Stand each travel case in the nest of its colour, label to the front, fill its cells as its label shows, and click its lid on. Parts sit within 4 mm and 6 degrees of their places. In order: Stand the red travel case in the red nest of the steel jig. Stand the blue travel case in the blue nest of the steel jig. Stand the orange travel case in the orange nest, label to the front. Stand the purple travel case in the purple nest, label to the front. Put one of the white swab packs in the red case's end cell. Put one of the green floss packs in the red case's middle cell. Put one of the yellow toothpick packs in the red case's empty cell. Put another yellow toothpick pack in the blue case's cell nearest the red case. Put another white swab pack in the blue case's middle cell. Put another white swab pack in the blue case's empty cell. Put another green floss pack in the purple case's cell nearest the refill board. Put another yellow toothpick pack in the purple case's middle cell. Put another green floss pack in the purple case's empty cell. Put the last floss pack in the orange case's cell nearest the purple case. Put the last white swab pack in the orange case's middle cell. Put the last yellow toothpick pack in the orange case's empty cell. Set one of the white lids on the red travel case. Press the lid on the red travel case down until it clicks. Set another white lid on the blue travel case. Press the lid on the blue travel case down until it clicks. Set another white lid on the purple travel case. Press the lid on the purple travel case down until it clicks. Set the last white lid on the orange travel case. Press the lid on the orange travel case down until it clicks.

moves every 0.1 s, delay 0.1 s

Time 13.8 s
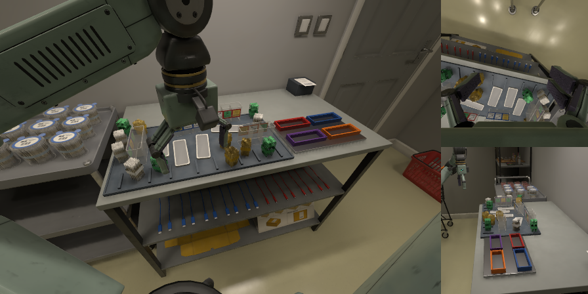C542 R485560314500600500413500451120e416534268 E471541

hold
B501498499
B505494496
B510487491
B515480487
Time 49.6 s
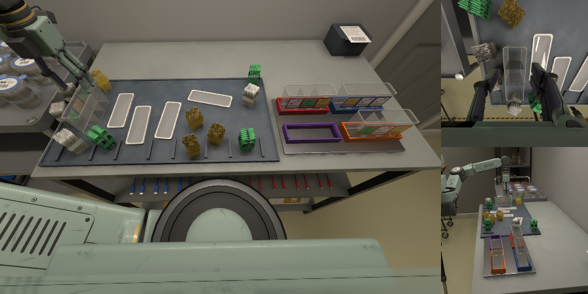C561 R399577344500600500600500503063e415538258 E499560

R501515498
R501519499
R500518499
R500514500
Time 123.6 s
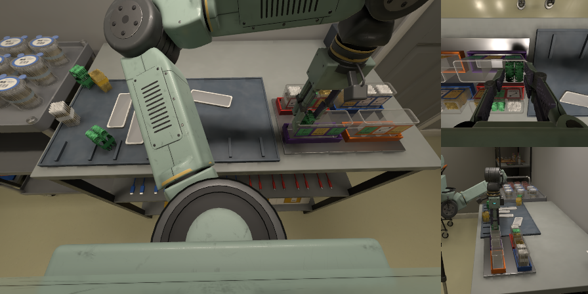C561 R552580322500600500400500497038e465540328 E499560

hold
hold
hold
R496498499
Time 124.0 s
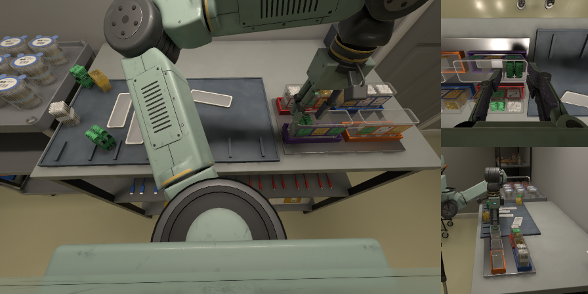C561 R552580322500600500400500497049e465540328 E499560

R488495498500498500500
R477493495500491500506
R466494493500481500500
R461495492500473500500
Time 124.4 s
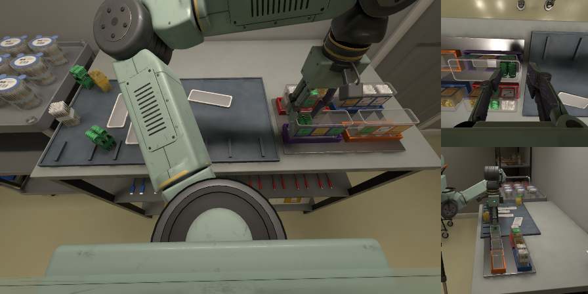C561 R547578321500600500400500491049e460539325 E499560

R461497492500468500500
R464498493500468500500
R464499493500467500500
R464499493499467501500e466491461
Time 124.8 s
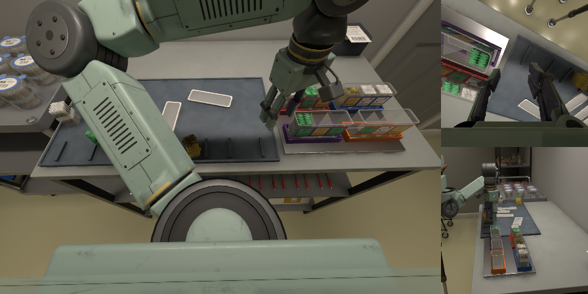C561 R531576317500600500414501450055e443537313 E499560

R464500493499467501500
R465500493500467500500
R464500493500467500500
R465500492499468501500
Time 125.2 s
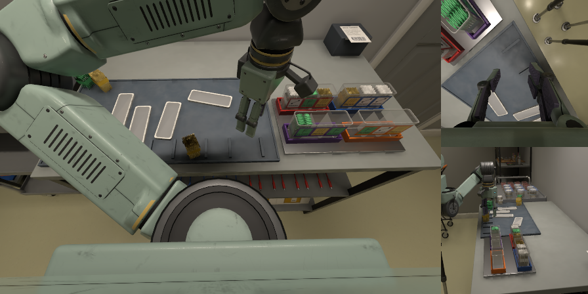C561 R515576314500600501449501414055e429535295 E499560

R465500493499468501500
R464500493500467500500
R464501493500468500500
R463501492500468501500e488500448
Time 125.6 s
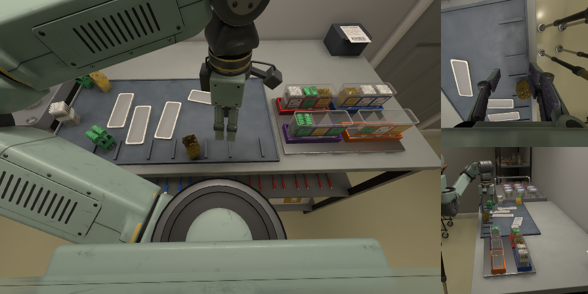C561 R500576311501600500496500400055e419535274 E499560

R461502492500470501500e491502447
R463503493500477500500
R471504494499488500500
R482504497499496501500
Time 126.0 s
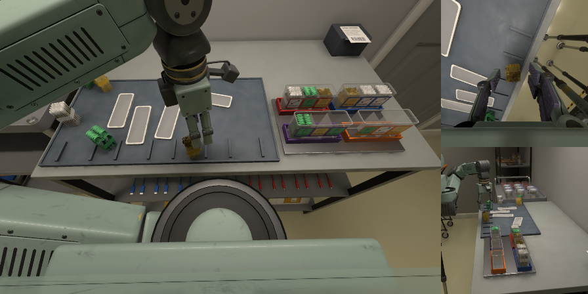C560 R483578307501600501538500407055e414538252 E499560

R493502499500499501500
hold
hold
hold
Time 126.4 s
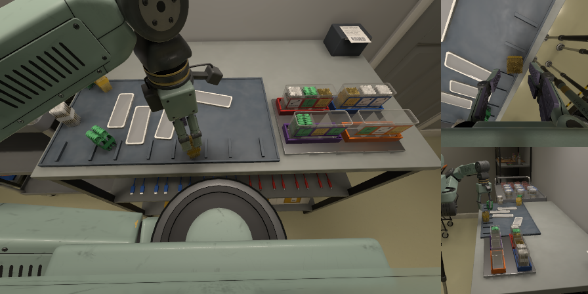C560 R479578306500600500542500409055e413541248 E499560

R500500500
R500501500
R500507500
R501513500
R501515499
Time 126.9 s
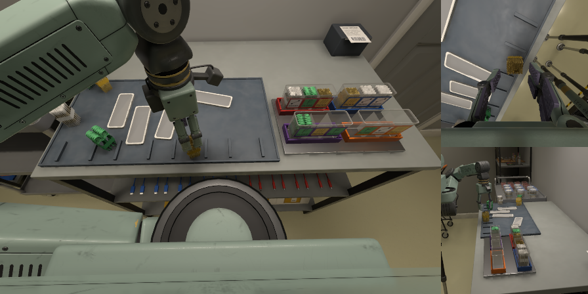C560 R479580306500600500541500409055e413541248 E499560

R500514499
R500511500
R500507500
R500503500
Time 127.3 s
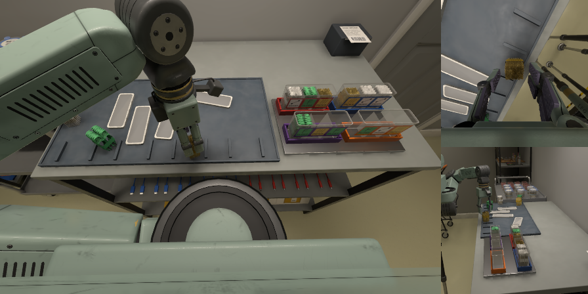C560 R479586306500600500541500409055e412544248 E499560

hold
hold
R500500500500500500481
hold
hold
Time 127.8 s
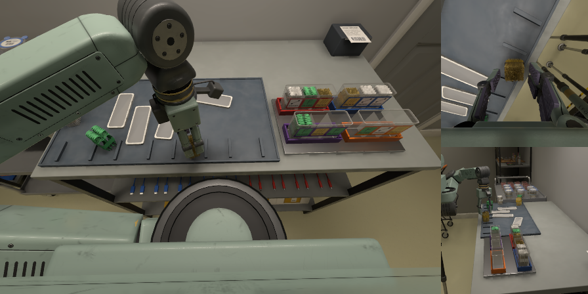C561 R479586306500600500541500409055e412544248 E499560

hold
hold
hold
hold
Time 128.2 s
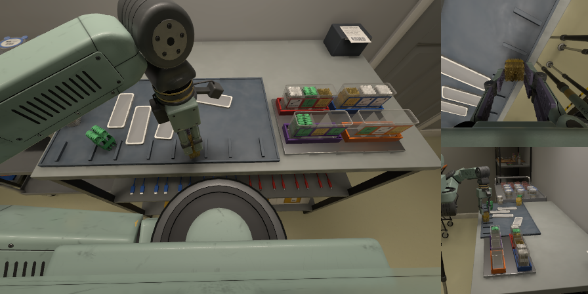C561 R479586306500600500541500409038e412544248 E499560

Re497511508
Re493524517
Re494529524
Re495530525
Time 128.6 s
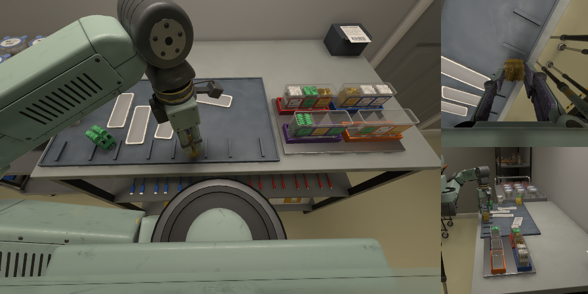C561 R479586306500600500541500409038e411549251 E499560

R500499500e497528524
R501492500e500504510
R502482501e505476497
R510468502500498500500e511448488
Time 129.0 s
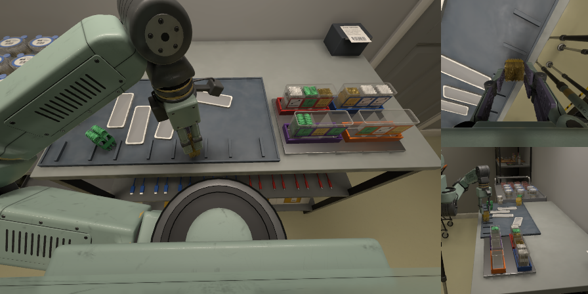C561 R479584306500600500541500409038e409558259 E499560

R520460503500495500500e517442496
R529462505500489500500e521447509
R535471507500484500500e519465527
R539479508500481500500e518479543
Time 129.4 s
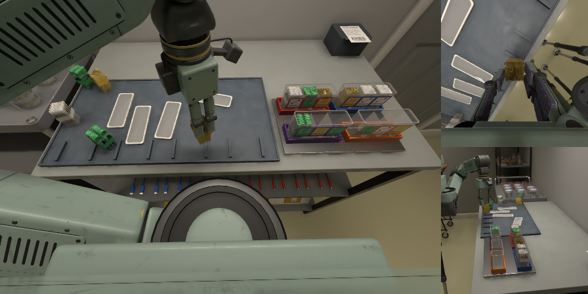C560 R489568308500600500552500415038e416536259 E499560

R540486507500481499500e519484544
R542490507500481499500e522483542
R543493508500481500500e525483539
R542496508500481500500e527489541
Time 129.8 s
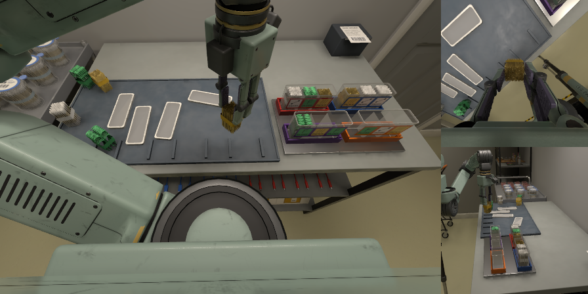C560 R507562311500600500574500433038e425527277 E499560

R543497508500481499500e529495545
R542499508501481499500e530499546
R543500508501480499500e534502546
R542501508500481499500e536505544
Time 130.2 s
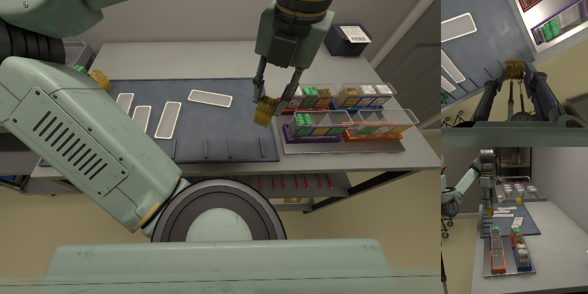C561 R525561315499600500590500456038e438523296 E499560

R542501508500481500500e539507542
R543501508501481500500e542509540
R544501508501481499500e542507533
R544501508500483499500e544506528
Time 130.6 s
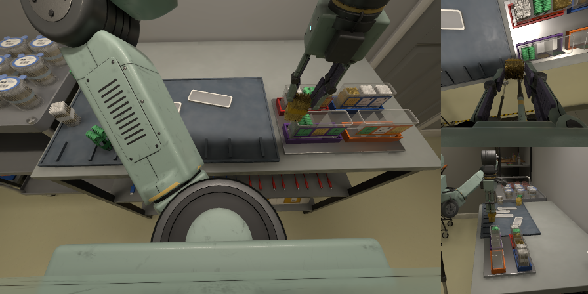C561 R544562318499600500599501484038e455525314 E499560

R545502508500485499500e546506524
R538504507501490499500e539510520
R526505505501495500500e526508513
R513504503
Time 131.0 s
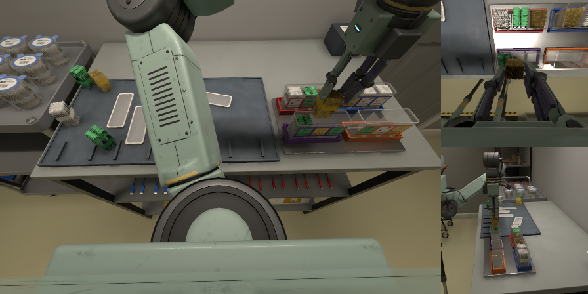C561 R561562321500600500600500502038e474528325 E499560

hold
hold
hold
R501503499
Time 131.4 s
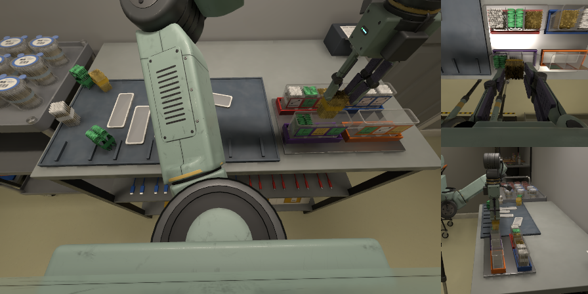C561 R563563322499600500600501503038e477528327 E499560

R502507497
R502511497
R501513499500500499500
R500516500
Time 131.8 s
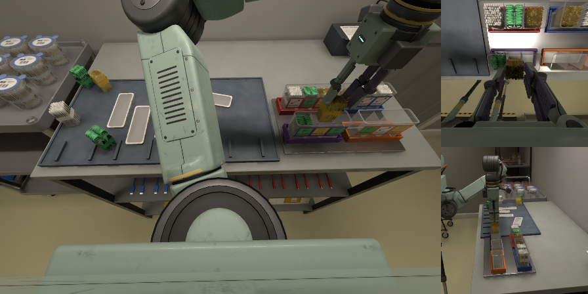C560 R564567321500600500600500503038e477529327 E499560

R500520500
R500523500
R500524500
R500517499
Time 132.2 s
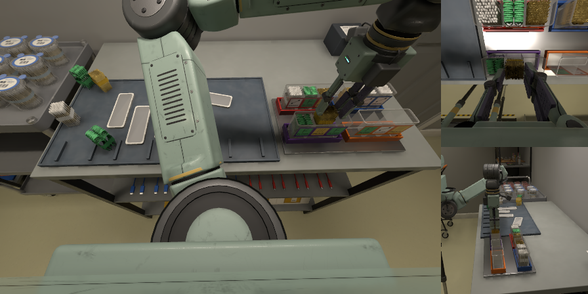C561 R564576321500600500600500503038e476532329 E499560

R500510500
R500504500
hold
hold
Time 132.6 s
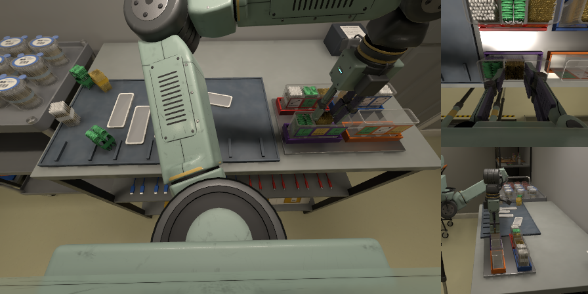C560 R564580321500600500600500503038e475534329 E499560

R500500500500500501511
hold
R500501500500500500500
hold
hold
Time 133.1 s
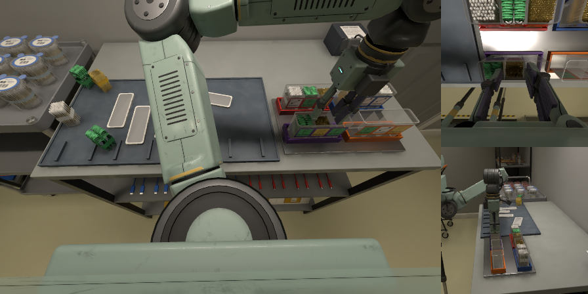C560 R564580321500600500600500503049e475534329 E499560

R500500500
R496499500
R488496499
R476494498500499500506e477504495
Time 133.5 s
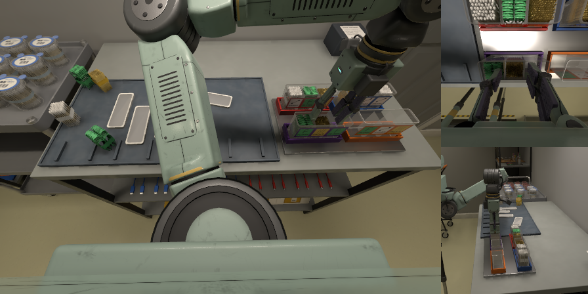C561 R563580321500600500600500503049e475534329 E499560

R462494498500497500500e464507490
R452496498500494500500e454508484
R447497497500490500500e449509478
R446497497499488501500
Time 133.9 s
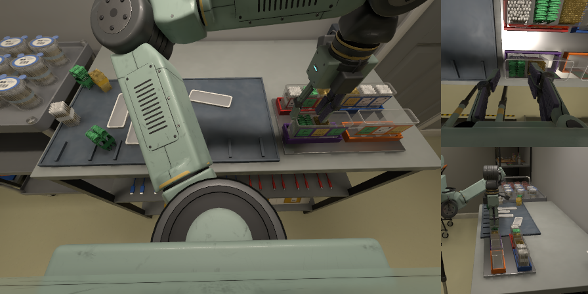C561 R548578320501600501600499508055e460537325 E499560

R447498497499488501500
R446499497499487501500
R445499497500487501500e452501453
R447499497500487501500e456498447
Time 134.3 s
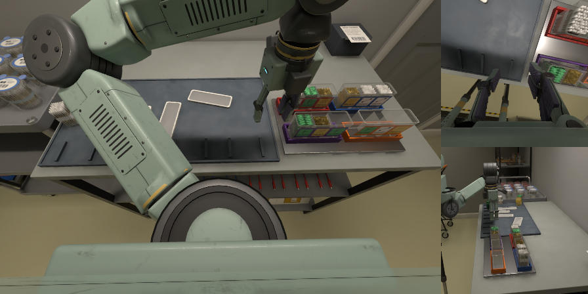C561 R525577319501600500597499526055e439541311 E499560

R447499497500487501500e460496440
R446500497499487500500e465500439
R447500497499487500500e472498436
R448500497500487501500e478500439
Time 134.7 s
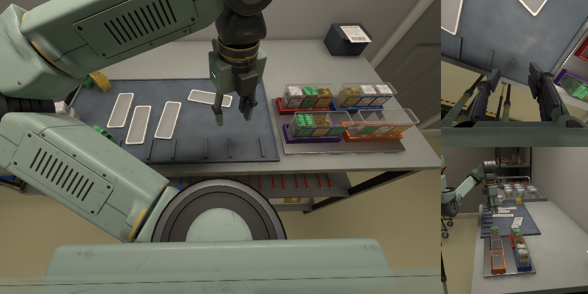C561 R502576317501600500590499544055e421541286 E499560

R447500497500487501500e485498438
R446500497500487501500e489500441
R447500497500487501500e496497443
R447500497500487501500e499498447
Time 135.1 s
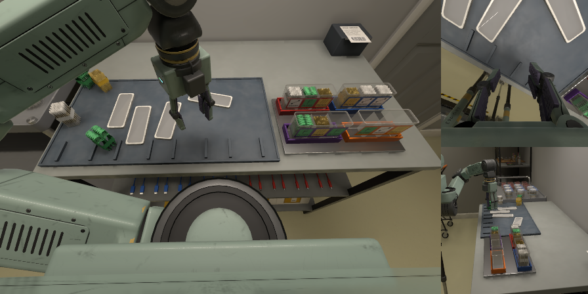C560 R479577315501600500580499560055e413542259 E499560

R448500497500488501500e505492451
R448500497500488500500e505497459
R447501497500487501500e503504469
R446501498500487501500e506499472
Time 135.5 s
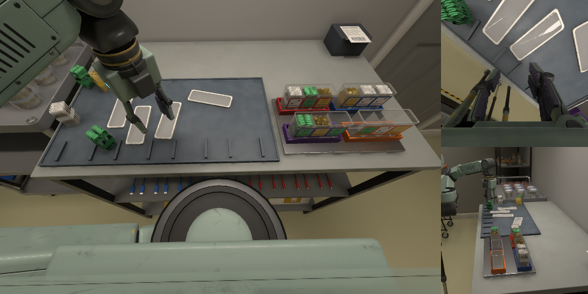C560 R456576314501600500567499574055e414540238 E499560

R447501498500488501500e509491474
R448501497500490501500e506497481
R450502497500493501500
R456503498500495501500
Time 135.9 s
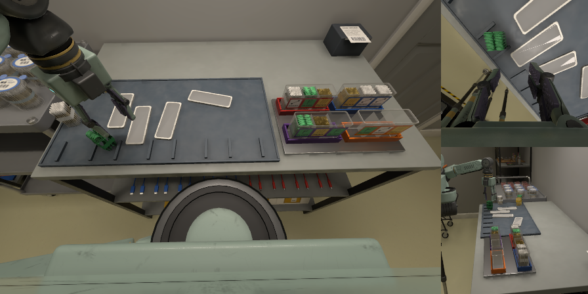C560 R433577312501600500553500585055e417540227 E499560

R469503500
R482503500
hold
R499500501
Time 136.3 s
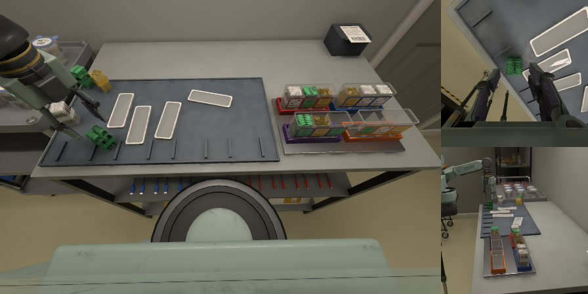C560 R419578311501600500549500587055e417543225 E499560

hold
hold
R501505500
R502511500
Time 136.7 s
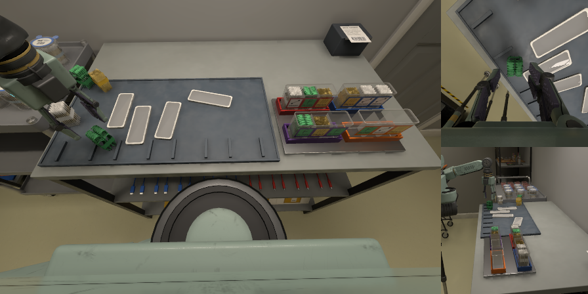C561 R419578311500600500549500587055e417543225 E499560

R501513500
R501512501
R501509501
R500506500
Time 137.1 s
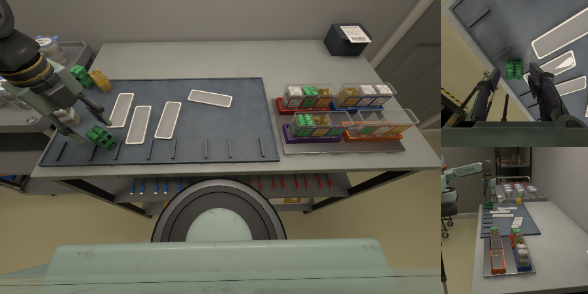C561 R419583311500600500549500587055e416545224 E499560

hold
R500501500
R500500500500500500481
hold
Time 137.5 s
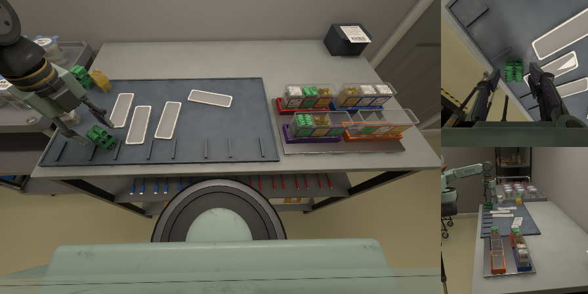C560 R419585311500600500549500587055e416546224 E499560

R500500500
hold
hold
hold
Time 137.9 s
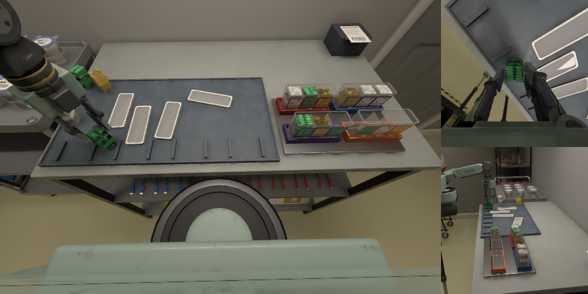C560 R419585311500600500549500587038e416546224 E499560

R500499500
R502491500
R505481500
R516470501500501500500
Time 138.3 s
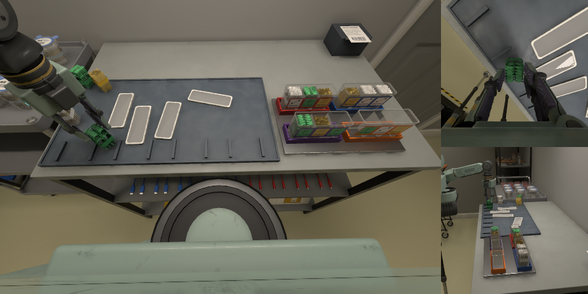C561 R420582311500600500549500587038e416545224 E499560

R529464502500502500500
R540467502500504500500e504481512
R547474503500507500500e500489516
R551481503500510499500e499492521
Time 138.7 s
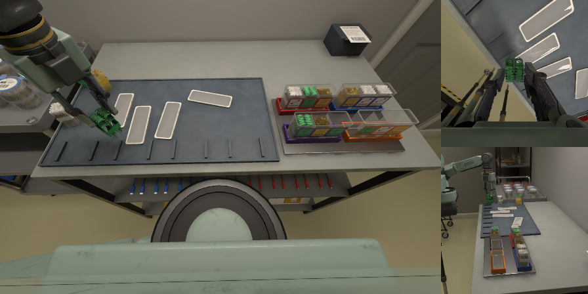C560 R433568312499600500553500585038e418537227 E499560

R554485503499512499500e498494525
R556489503499512499500e496496531
R555492504500512499500e495500537
R555494504500513499500e496501543
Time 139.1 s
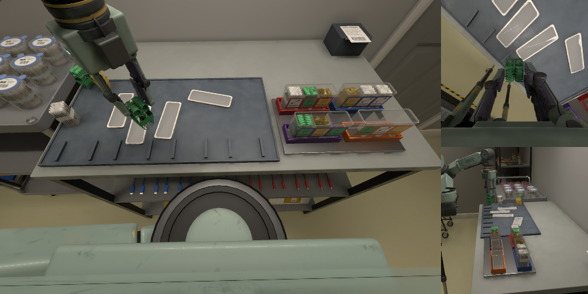C561 R457562314499600500566500575038e417534238 E499560

R556496503500513499500e500500548
R556497503500512499500e503498551
R556498504500512499500e509493551
R556499504500512499500e515490551
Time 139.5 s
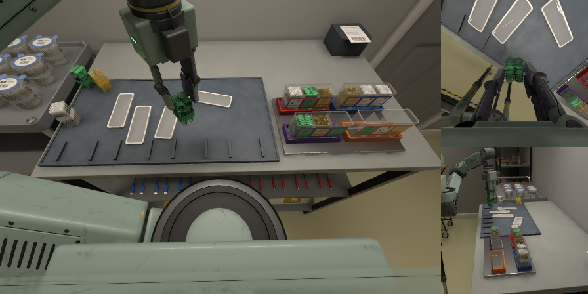C561 R480560315499600500579500561038e417533258 E499560

R557500504500513499500e520485547
R557500504500513499500e525480542
R556501503500512499500e528487548
R556501503500512499500e532496556
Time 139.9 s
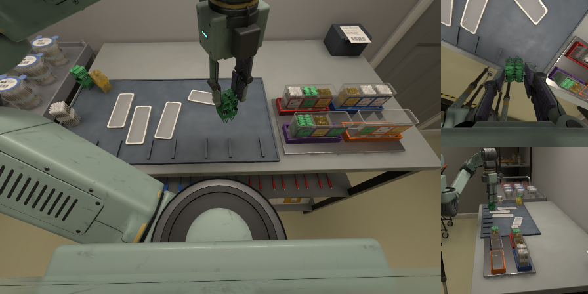C560 R505560317499600500589501545038e425526278 E499560

R556501504500512499500e537502560
R556501504500512499500e542500554
R557501504500513499500e547503552
R557501504500513499500e550503546
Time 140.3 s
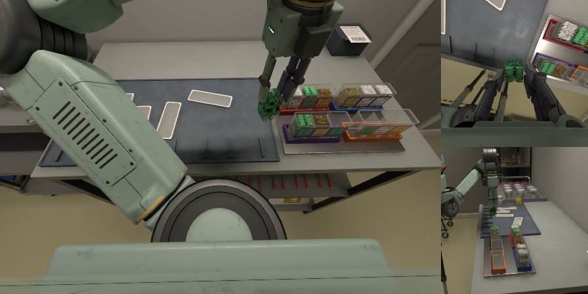C561 R529560319499600500596501529038e441524302 E499560

R557501504500513499500e555508545
R557501504501512499500e555505536
R556502504501510499500e553499524
R555502504500508499500e554503521
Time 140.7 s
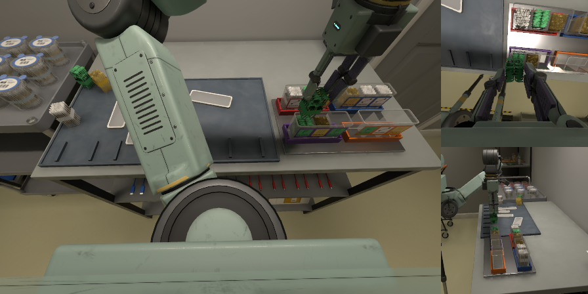C561 R553560320499600500599501510038e464526320 E499560

R551503504500506499500e553509520
R540505503e540507513
R527505502501501499500e525502505
R513503502
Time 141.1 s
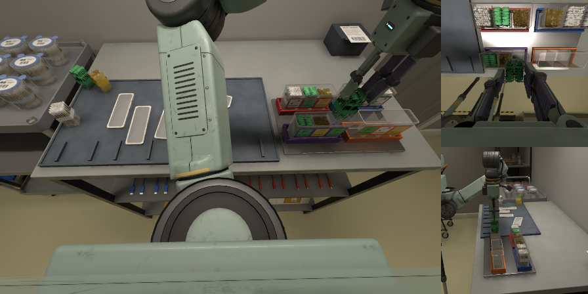C561 R572562321499600499600501503038e486528328 E499560

hold
R500500501
hold
hold
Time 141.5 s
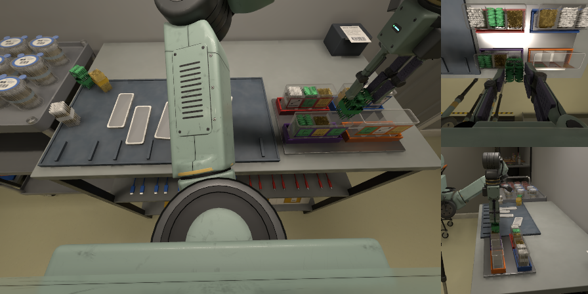C561 R575562322500600500600500503038e489528329 E499560

R501504500
R502509499
R501512499
R500514500
